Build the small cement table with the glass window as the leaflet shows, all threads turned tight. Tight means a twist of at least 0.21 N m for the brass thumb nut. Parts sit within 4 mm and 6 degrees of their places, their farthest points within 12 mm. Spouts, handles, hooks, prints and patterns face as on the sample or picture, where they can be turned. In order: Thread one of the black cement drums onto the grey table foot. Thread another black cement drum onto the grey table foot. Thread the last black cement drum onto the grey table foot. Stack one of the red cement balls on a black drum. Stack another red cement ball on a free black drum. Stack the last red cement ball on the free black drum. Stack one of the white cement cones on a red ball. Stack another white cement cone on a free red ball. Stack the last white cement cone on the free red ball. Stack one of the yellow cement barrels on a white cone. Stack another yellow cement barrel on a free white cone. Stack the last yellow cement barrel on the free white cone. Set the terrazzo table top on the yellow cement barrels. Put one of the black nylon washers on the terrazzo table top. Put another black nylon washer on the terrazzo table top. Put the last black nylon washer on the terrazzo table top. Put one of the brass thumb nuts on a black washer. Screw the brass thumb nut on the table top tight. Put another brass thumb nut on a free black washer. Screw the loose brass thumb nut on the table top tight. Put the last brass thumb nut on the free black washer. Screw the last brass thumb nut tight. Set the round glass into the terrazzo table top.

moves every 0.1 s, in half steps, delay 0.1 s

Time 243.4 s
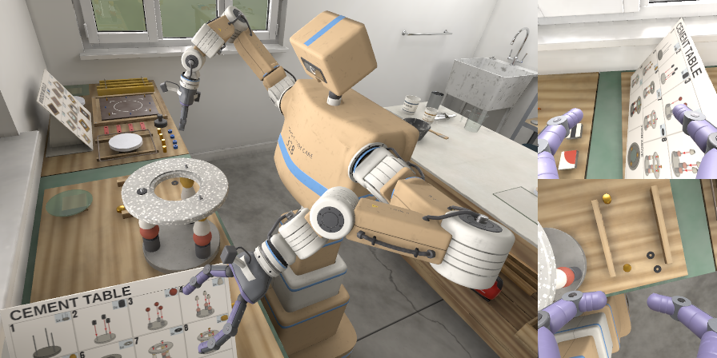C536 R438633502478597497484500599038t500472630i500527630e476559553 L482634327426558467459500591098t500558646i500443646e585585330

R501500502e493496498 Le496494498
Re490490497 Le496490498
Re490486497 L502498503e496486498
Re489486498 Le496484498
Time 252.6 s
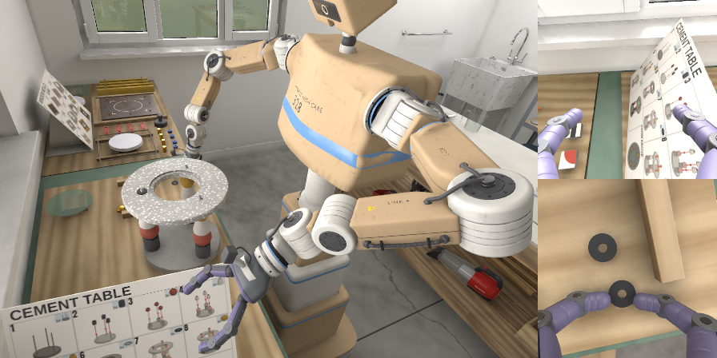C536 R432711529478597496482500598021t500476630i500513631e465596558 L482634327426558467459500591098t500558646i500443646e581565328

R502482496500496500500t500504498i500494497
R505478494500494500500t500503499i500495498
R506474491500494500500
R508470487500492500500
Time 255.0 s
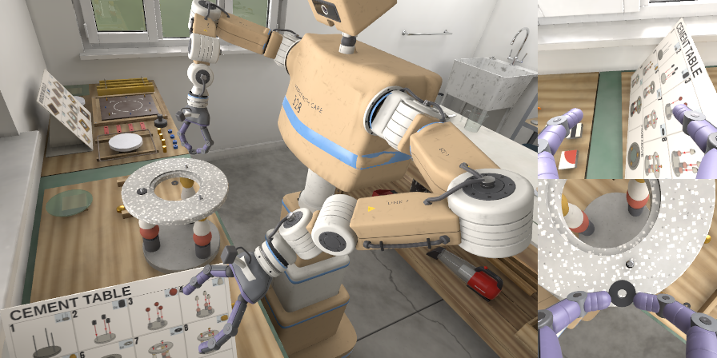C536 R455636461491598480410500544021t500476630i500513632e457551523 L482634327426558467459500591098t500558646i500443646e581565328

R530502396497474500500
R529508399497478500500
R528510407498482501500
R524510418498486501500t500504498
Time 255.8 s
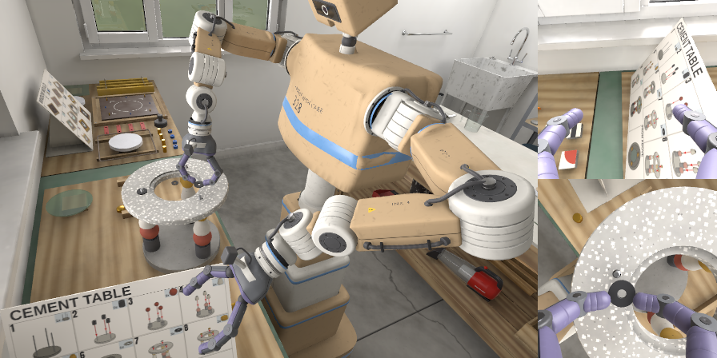C536 R465639426495598478402500521021t500476630i500513631e465554494 L482634327426558467459500591098t500558646i500443646e581565328

hold
Ri500495498
hold
hold
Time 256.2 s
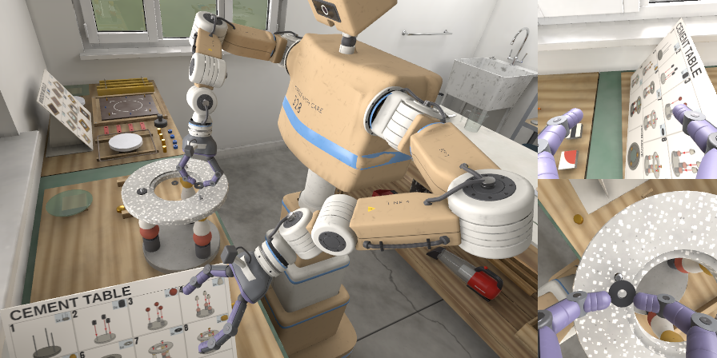C536 R465639426495597478402500521021t500476630i500514632e465554494 L482634327426558467460500591098t500558646i500443646e581565328

R501498504
R500498507
hold
hold
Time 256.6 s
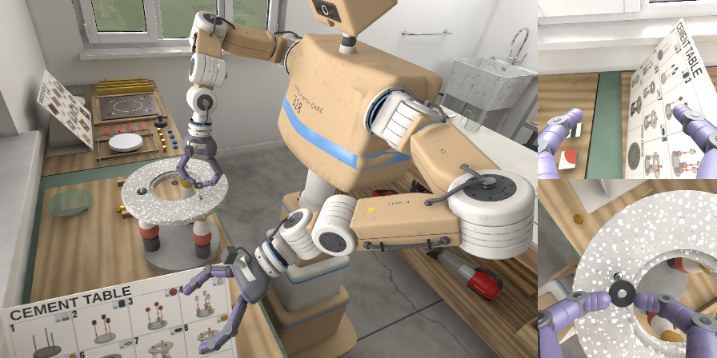C536 R464639427495597478402500521021t500476630i500514632e465554494 L482634327426558467459500591098t500558646i500443646e581565328

hold
R505504494
R508510484
R508516484
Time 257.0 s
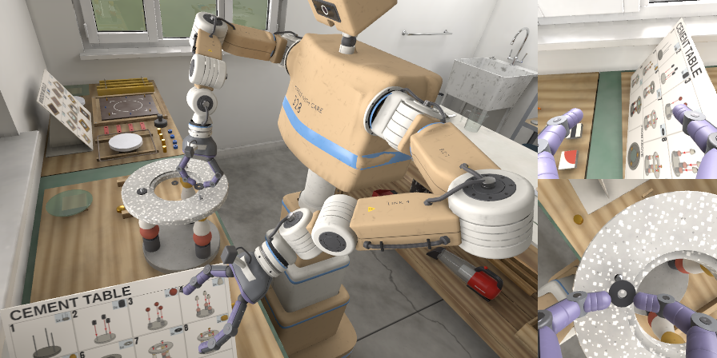C536 R465640425495597478402500521021t500476630i500514632e466555492 L482634327426558467459500591098t500558646i500443646e581565328

R504520492
R502518499
R501512502
R502510503
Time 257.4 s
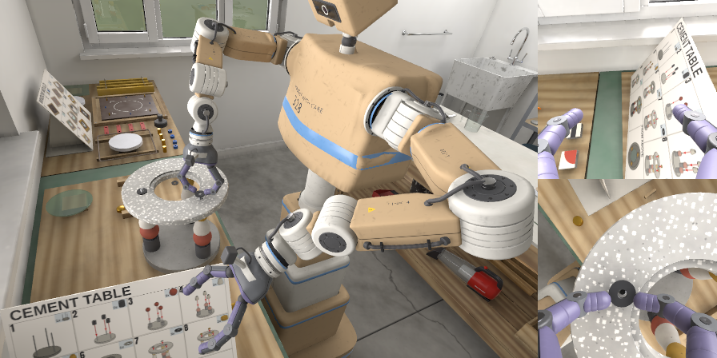C536 R465644423495597478402500521021t500476630i500514632e466558490 L482634327426558467459500591098t500558646i500443646e581565328

R502510503
R501510504
R501508504
R501506504
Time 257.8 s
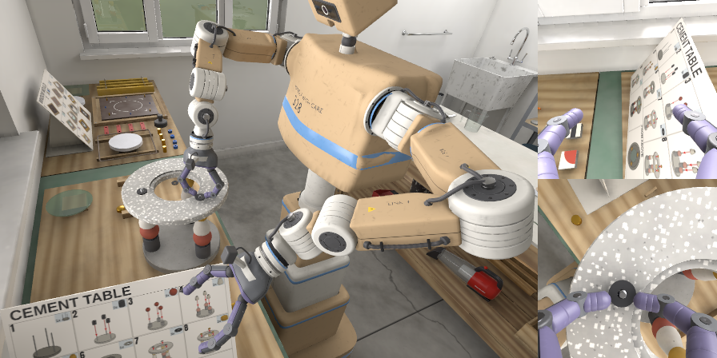C536 R465647423495597478402500521021t500476630i500514632e466559490 L482634327426558467459500591098t500558646i500443646e581565328

R502504503
R502502503
hold
hold
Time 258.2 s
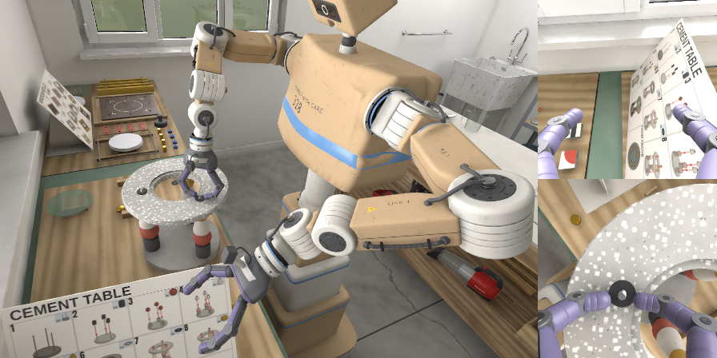C536 R465648423495597478402500521021t500476630i500513631e466560490 L482634327426558467459500591098t500558646i500443646e581565328

Rt500502500i500497499
Rt500501500i500500501
Rt500498500i500502500
Rt500495500i500505500
Rt500490500i500515500
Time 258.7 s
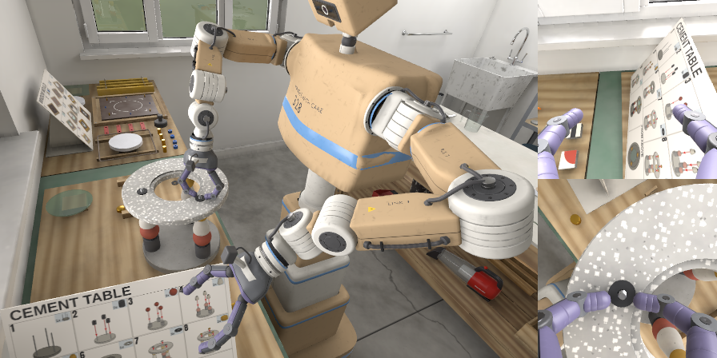C536 R465648423495597478402500521023t500474630i500514631e466560490 L482634327426558467459500591098t500558646i500443646e581565328

Rt500490501i500517500
Ri500512499
Rt500496502i500503499
hold
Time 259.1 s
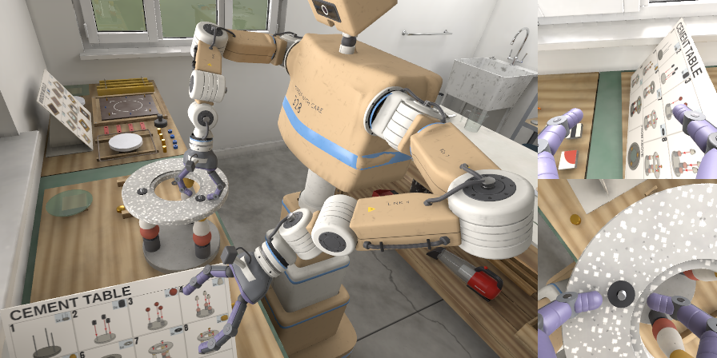C536 R465648423495597478402500521045t500466630i500528630e466560490 L482634327426558467459500591098t500558646i500443646e581565328

Rt500499501i500498500
hold
Rt500499500
Rt500501500
hold
hold
Rt500501500
hold
Rt500501501
Rt500502501
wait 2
Rt500501501
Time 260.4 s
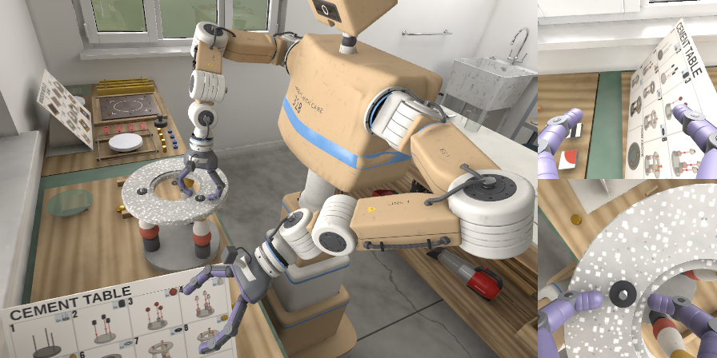C536 R466648423495597478402500521041t500469631i500527630e466560490 L482634327426558467459500591098t500558646i500443646e581565328

hold
hold
Rt500500501
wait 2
R497490512500506500500t500499501
R493480525500512500500t500498501
R483472548500522500500t500501500
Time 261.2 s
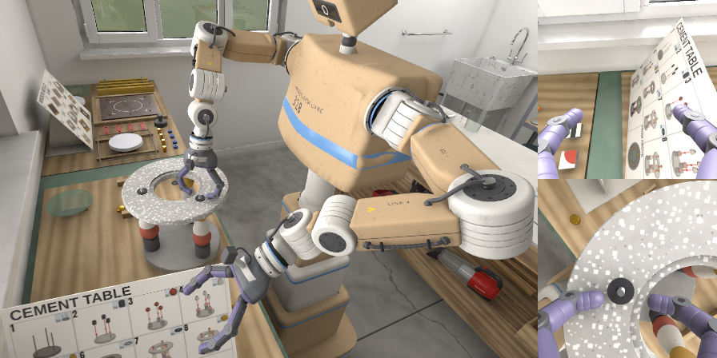C536 R465646425495597478403500526042t500468632i500527630e465559492 L482634327426558467460500591098t500558646i500443646e581565328

R475470571500532500500t500504499
R467470587500538500500i500501500e475476566
R465476593500538500500
R463482595502538499500t500501499
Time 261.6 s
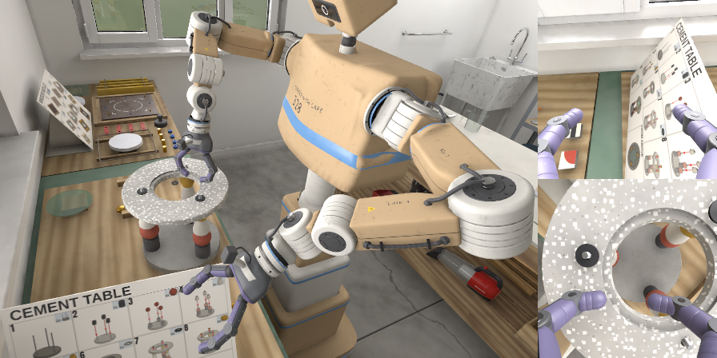C536 R458641441489597480413500549039t500472631i500527630e459554506 L482634327426558467460500591098t500558646i500443646e581565328

R463486595502540499500
R462492593502540499500
R462496593502540499500
R465502591502540499500
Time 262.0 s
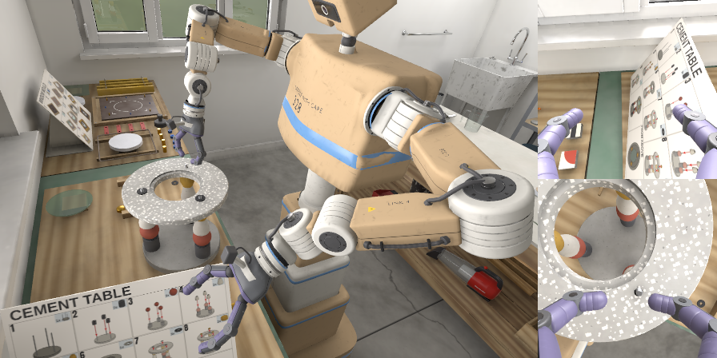C536 R449639461485598484431501572039t500472630i500528630e456554523 L482634327426558467460500591098t500558646i500443646e581565328

R464506589502540499500
R464512586503540500500
R465516583503540500500
R467522579500540500500
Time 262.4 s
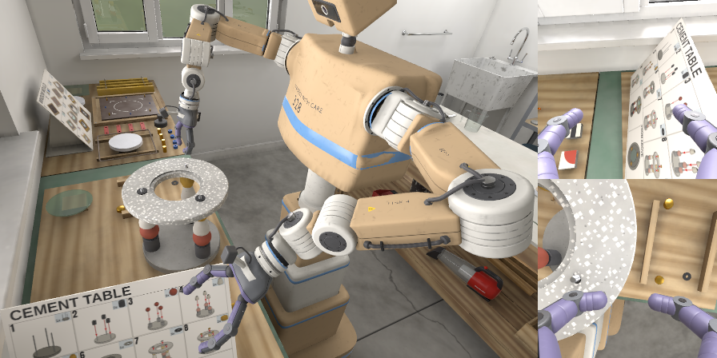C536 R440642481481598491458500591039t500472630i500528630e456556536 L482634327426558467460500591098t500558646i500443646e581565328

R467528579500540500500
R469534575500538500500e504520539
R469540573502540499500e504520532
R472548566500540500500
